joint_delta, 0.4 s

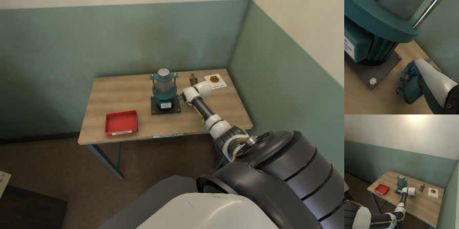R joints 15 28 66 24 -47 5, 501 -485 5, 0 0 -100, 97 -26 0, 1, tips 17 35 105, 19 56 108, 7 45 62, -10 42 56, -22 42 51. Torso joints 418. Base. Head -36 54. Camera 54 -49 732, 47 -35 -81, -59 -81 0

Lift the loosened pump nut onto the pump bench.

R506494480497516493499t502512494i503487492m500499501r500499501l501500500 B500500500
